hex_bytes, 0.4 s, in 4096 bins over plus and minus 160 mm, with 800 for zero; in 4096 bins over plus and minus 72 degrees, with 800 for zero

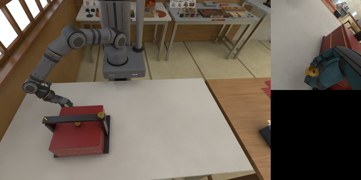R -380 700 434, 0 100 0, 99 0 -15, 23, tips 13 21 104, 20 56 105, 5 56 105. Base. Camera 754, 3 77 64, 100 -4 0

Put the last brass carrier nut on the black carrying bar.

7F98062B8800800800E998018367E97FC7E37FA8007DE7F5800800800
